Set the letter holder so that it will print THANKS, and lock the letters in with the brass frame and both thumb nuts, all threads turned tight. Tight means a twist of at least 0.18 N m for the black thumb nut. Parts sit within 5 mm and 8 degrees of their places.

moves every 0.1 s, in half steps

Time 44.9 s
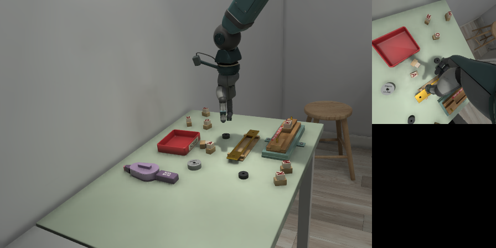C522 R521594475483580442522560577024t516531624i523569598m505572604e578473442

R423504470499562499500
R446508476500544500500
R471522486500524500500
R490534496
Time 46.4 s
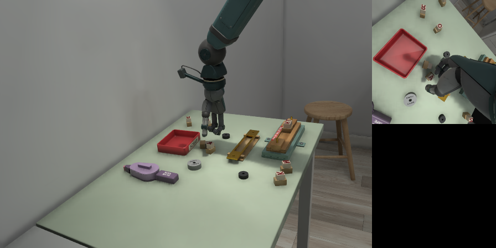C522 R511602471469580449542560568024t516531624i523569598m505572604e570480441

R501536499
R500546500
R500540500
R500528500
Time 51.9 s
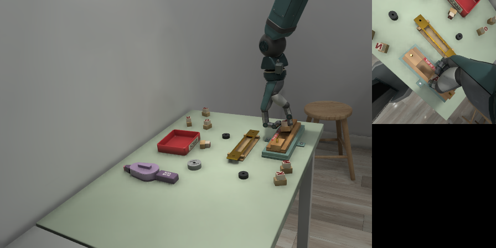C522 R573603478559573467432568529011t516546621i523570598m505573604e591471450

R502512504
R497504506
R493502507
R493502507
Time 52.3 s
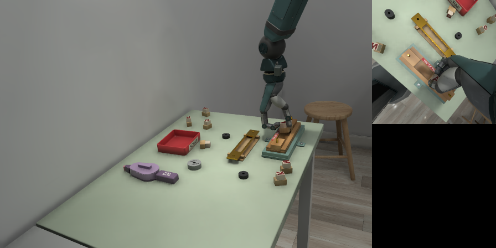C522 R572604480559574467432567530011t516546621i523570598m505573604e591472451

R497502503503500503500
R501502499510500507500t501503501
R503504494517500511500t501505501
R503504494519500512500t501507500
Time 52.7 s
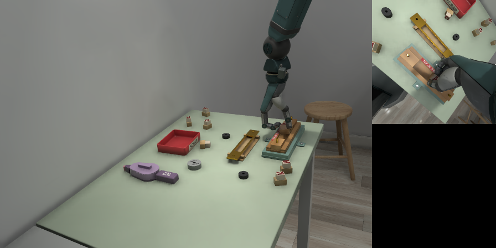C522 R572605479554579473429561535010t517545623i523569598m505572604e592471449

R503504494514500511500t501508498
R504504496510500507500t501510496
R503506497t500505497
R501504499501500501500
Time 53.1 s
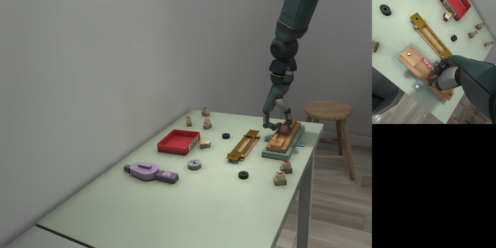C522 R573605479551583478426555538010t517546623i523569598m505573604e593468447

hold
hold
Rt499489503
Rt499480503
Rt501480502
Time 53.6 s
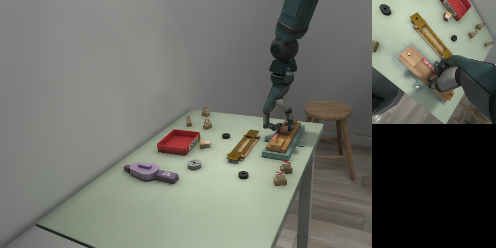C522 R573605479551583478426555538018t516538625i523569598m505572604e593468447

Rt499485501m500501500
Rt499498499
Rt499504499
Rt499506499
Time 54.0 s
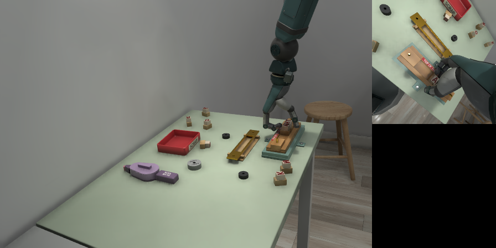C522 R573605479551583478426555538029t515527625i523569598m505573604e593468447

hold
hold
R500486500t500501500
R497470497500498500500
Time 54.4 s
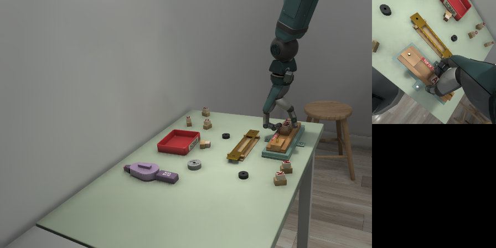C522 R573605479551583478426555538025t515531624i523569598m505573604e594468447

R488448480500492500500
R478438459499484499500
R467456430497474497500
R460482406496466496500
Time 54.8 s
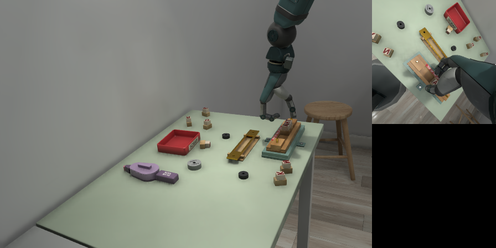C522 R569594471553583484423556530025t515531625i523569598m505573604e596461436

R462498392496460496500
R471500389496460496500
R481502390496460496500
R488502397497462497500
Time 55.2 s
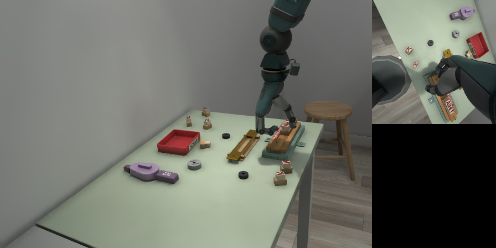C522 R563594449559581498419559505025t515531625i523569598m505573604e592459426

R495504418497468497500
R499508443497478497500
R499524472499490499500
R500538492
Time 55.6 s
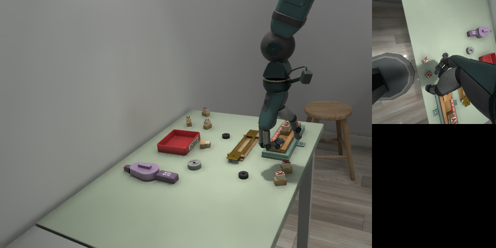C522 R562596436560580507421560491025t515531625i523569598m505573604e590458420

R501534499500500500500
R500524500
hold
hold
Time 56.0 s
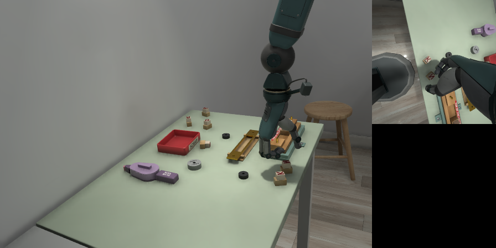C522 R562601436560580507421560491025t515531625i523569598m505573604e585461423

hold
hold
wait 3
R500510500
R500522500500502500500
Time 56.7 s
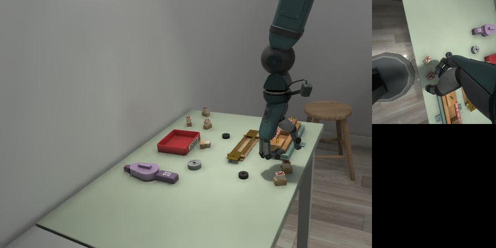C522 R562603436560580507421560491025t515531625i523569598m505573604e585462423

R499536501
R499546501
R500542500
R500528500
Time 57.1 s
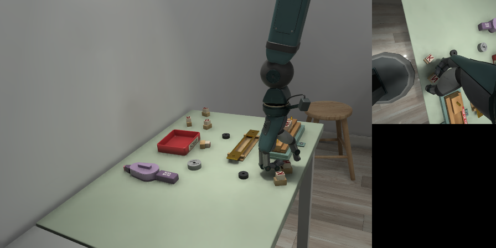C522 R562611436560580507421560491025t515531625i523569598m505573604e578467427

R500512500
hold
R500500500
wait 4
Rt502518496
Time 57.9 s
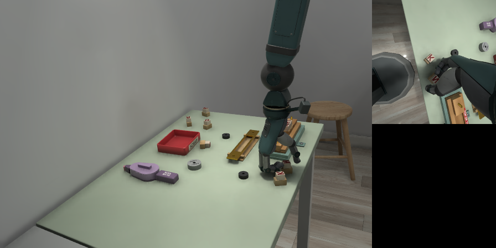C522 R562612436560580507420560491024t515532624i523569598m505573604e576468427

hold
hold
Rt501507498
Rt501509497
Rt502513496m500499500
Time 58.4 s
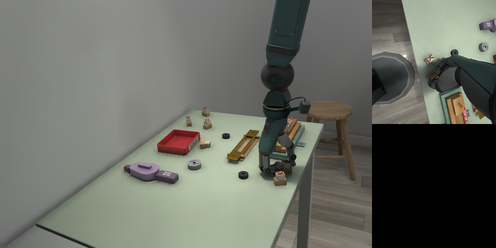C522 R562612436560580507420560491011t517546622i523569598m505573604e576468427

Rt502516494
Rt503518492
R500502500t502517492
Rt501515493
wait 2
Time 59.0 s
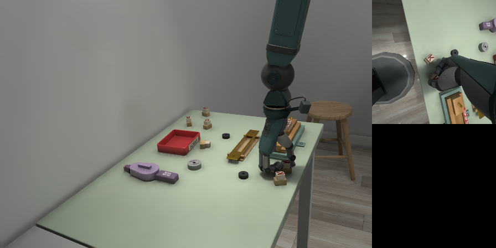C522 R562612436559580507420560491010t517547622i523570598m505574604e576468427

R500488500
R500470500
R500442500
R500422506499502499500
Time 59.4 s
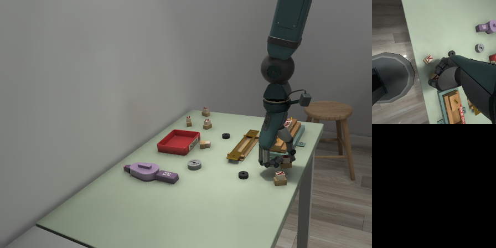C522 R562605436559580507420560491010t517548622i523571598m505575604e582464424

R501426525498510496500
R500446550497518494500
R503472578496528493500
R511490599494536492500
